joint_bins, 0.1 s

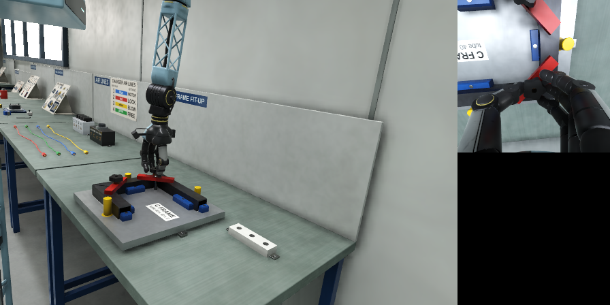R joints -41 73 2 113 -3 -8 -63, 401 346 118, -2 5 -100, -30 95 5, 37, tips 0 -28 176, 30 19 176, 0 32 178, -30 19 176. Torso joints 966. Camera 277 -772 481, 34 91 -24, 94 -32 10

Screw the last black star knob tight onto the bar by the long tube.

129 128 130 128 144 126 144 37 128 128 128 128 128 128 128 128 128 128 128 128 128
